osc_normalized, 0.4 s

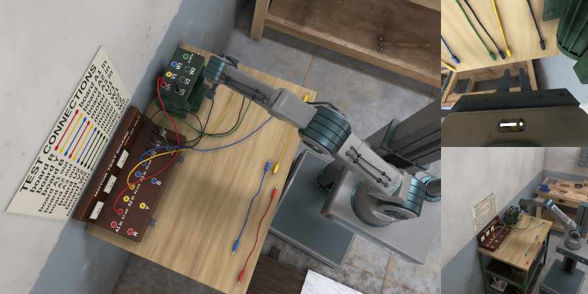R -92 -635 121, -51 0 -86, 0 -100 0, 19. Base. Camera 440 -411 1171, -25 -12 -96, -49 87 2

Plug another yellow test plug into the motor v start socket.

[-0.140, 0.105, -0.331, -0.023, 0.340, 0.202, 0.65, 0.000, 0.000, 0.000]
